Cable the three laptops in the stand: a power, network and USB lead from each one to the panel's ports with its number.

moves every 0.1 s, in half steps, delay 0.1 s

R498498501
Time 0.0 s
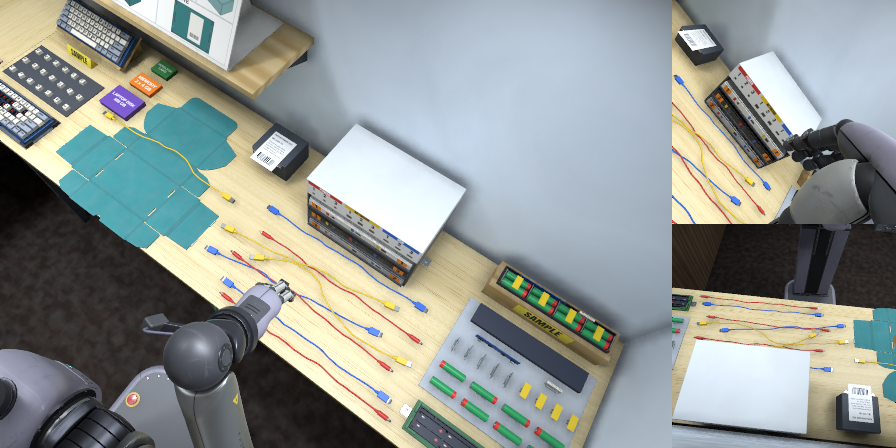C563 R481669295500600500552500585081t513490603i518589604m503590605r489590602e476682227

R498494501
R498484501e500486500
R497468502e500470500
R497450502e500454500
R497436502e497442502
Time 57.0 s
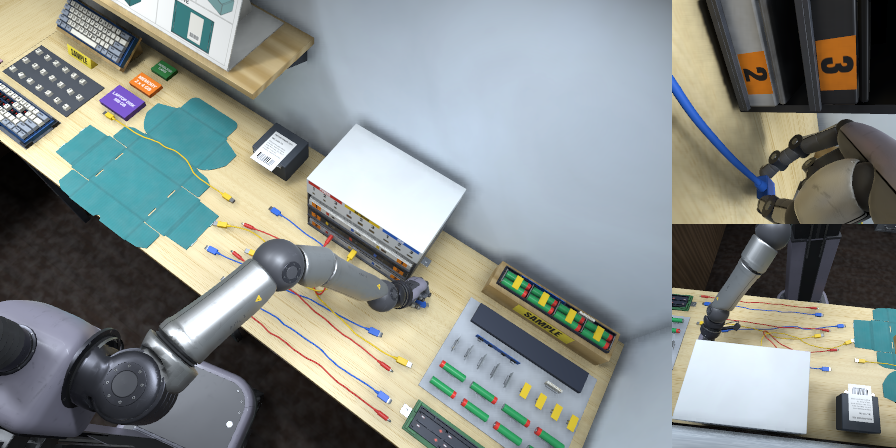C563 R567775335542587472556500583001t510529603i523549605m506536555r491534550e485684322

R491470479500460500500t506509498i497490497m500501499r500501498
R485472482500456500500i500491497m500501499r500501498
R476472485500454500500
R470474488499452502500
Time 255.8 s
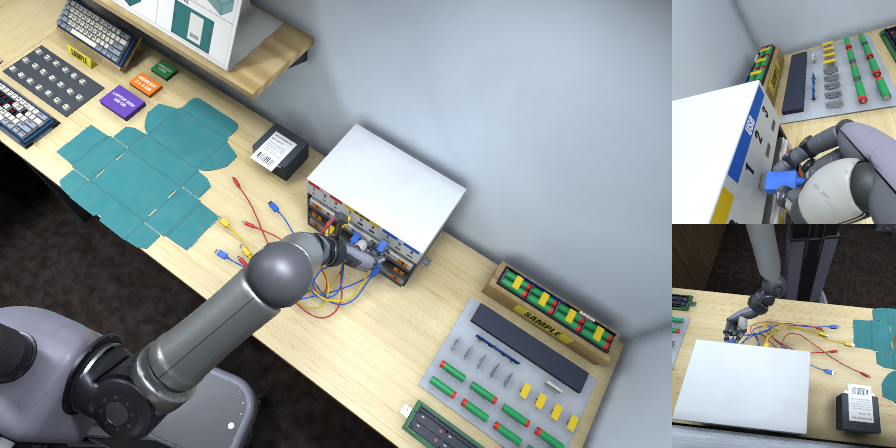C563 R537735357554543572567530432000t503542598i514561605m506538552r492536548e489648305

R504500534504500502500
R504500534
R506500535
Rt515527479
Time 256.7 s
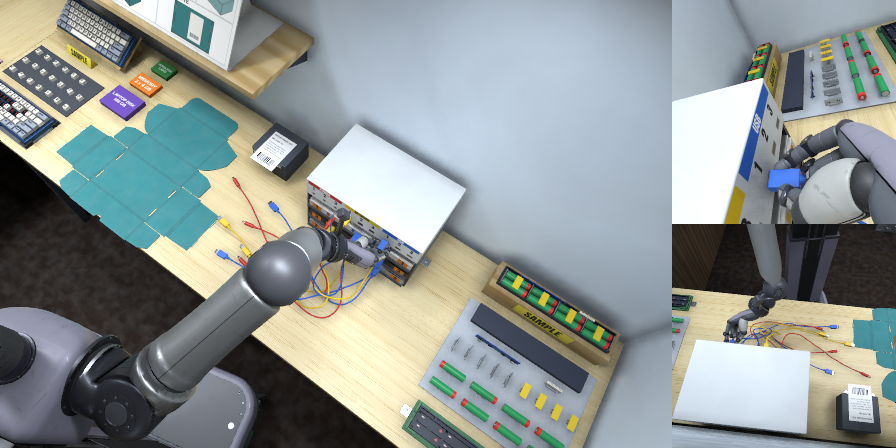C563 R538734359556543571565531430000t503544597i513563605m506538552r492536548e489649306

R508510482t515527480i509447467
R508510477t513518489i507454478m500499502r500499501
Rt510498501i502476494m500497505r500498505
R506506490502500501500t508484505i499495500m500498507
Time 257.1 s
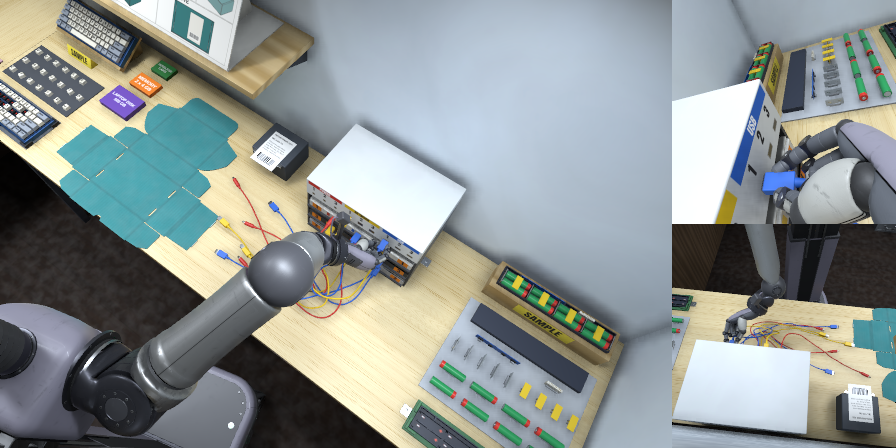C563 R538735357554543572566531432000t504539600i514558605m506538553r492536548e490649304

Rt509484504i499501500m500499507r500499505
Rt509487502i498504500m500500505r500500505
Rt506491501i498504500m500501504
Rt501498500i499501500m500500502r500500504
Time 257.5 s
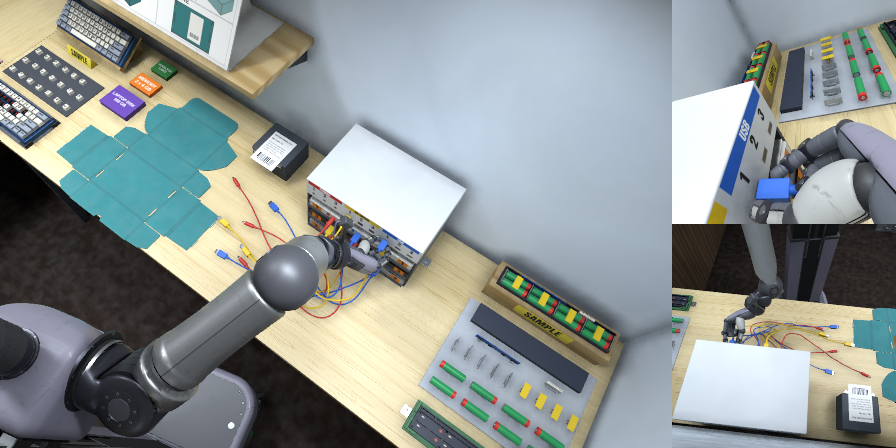C563 R539736356554543572566532432012t513521604i513556605m506536561r492534554e491649303

R498498499m500501502
R499494497t499501500m499501501
R496488495t499502500
R493478492
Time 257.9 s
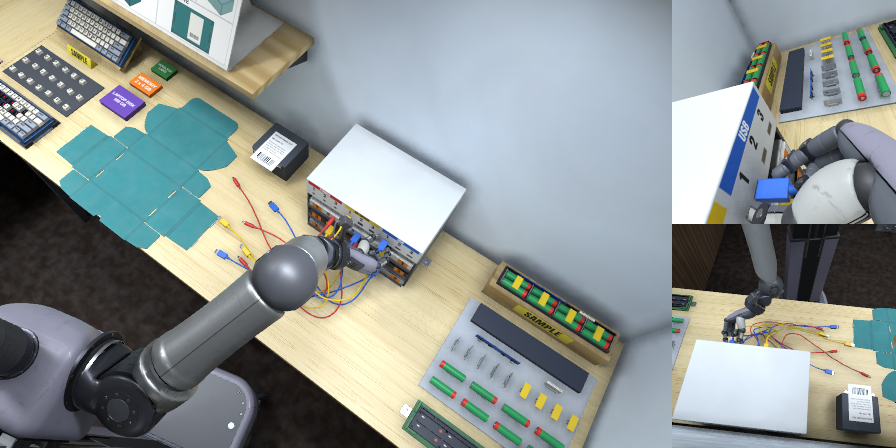C563 R539735356554543572566532432014t514520605i513557605m505536563r492534557e491649303

R489468487t499501500
R485460482r500500499
R479460477500498500500t500498500i500502500
R467470482497490501500t500498500
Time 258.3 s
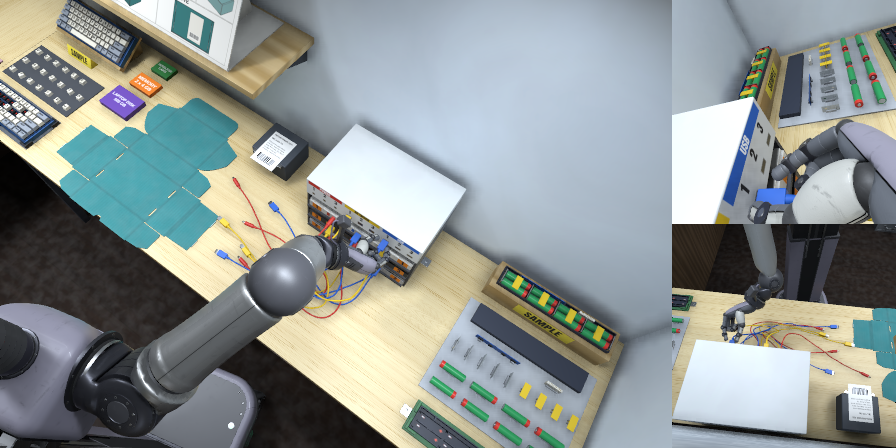C563 R537730353554542573566532432013t513522605i513557605m505537563r492534557e490645300

R455484491496480500500r500500499
R439496498492470498500
R427504501489462499500
R419508501489456499500
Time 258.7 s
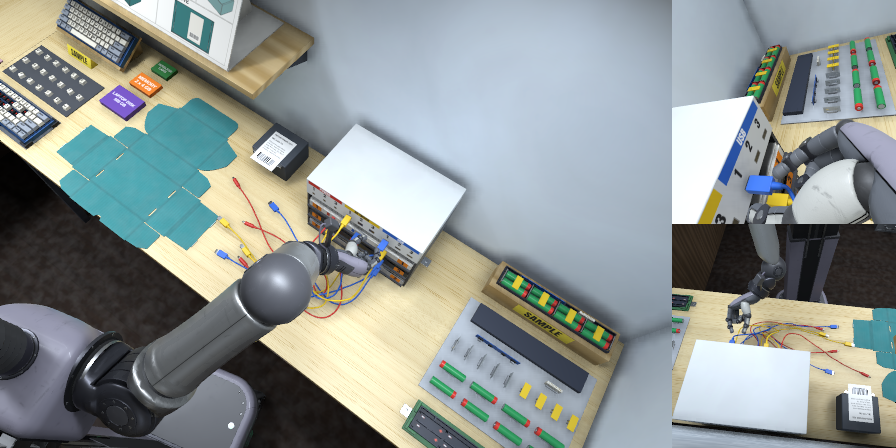C563 R530728352545545577574530439016t513520605i513559605m505537563r492534556e489640296

R417512502489454499500
R417516502490454497500
R417518502489454496500
R417522505489452494500
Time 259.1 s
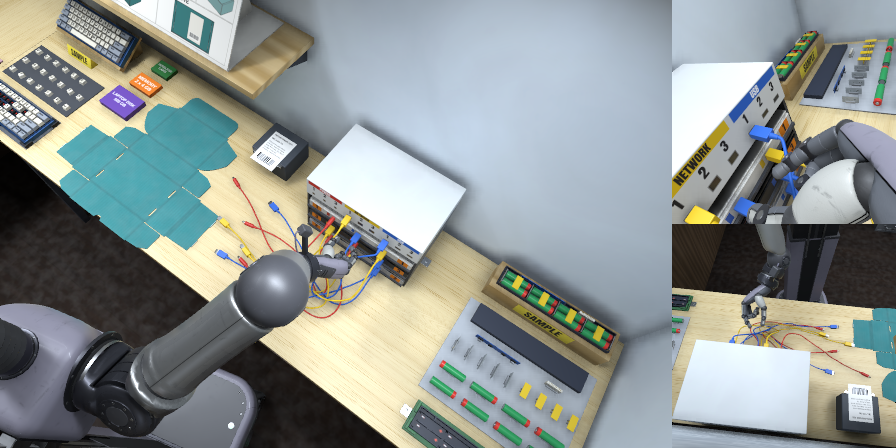C563 R515731352525549583587526459016t513520605i513559605m505537563r492534555e488638295

R419524506489452494500
R421528507491452495500
R423530508492452493500
R424532506492452493500
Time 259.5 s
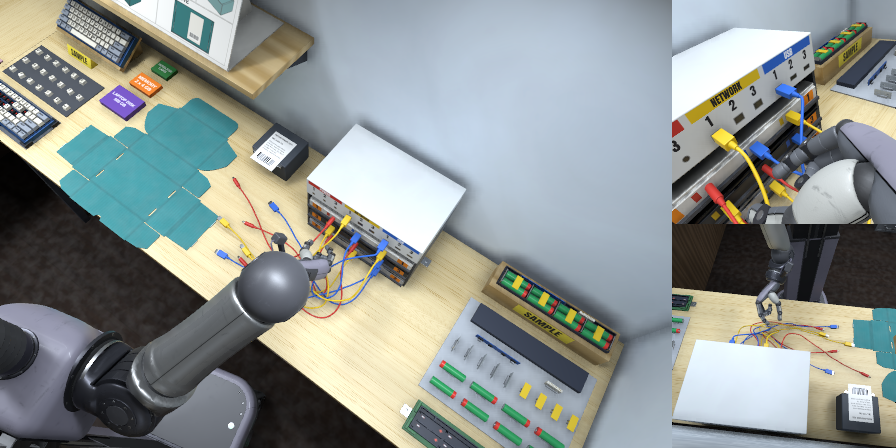C563 R502735353504554584596521483016t513520605i513559605m505537563r492534555e488640297

R424536506490454492500e498522533
R424538509493454492500e497526539
R424540509493454492500
R426542510493452492500
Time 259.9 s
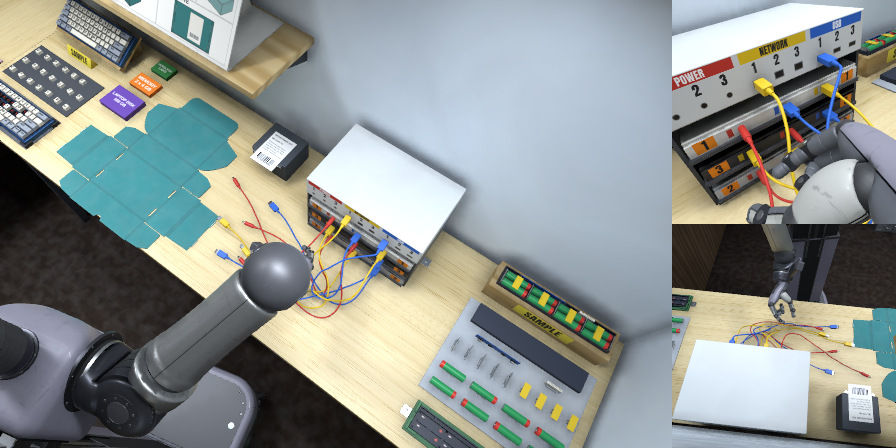C563 R489741355484558580598516508016t513520605i513559605m505537563r492534555e488643302

R426542510493452492500
R428544511494452490500
R428546511496452491500
R428548511497452489500
